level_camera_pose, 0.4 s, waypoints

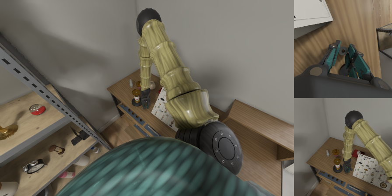R -15 837 595, 0 100 0, -99 0 -16, 25. Base. Head -39 50. Camera 877, 0 76 65, 100 0 0
R496709399500600500401500484025 B500500500 E500500

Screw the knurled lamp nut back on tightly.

R491673403500600500401500484017
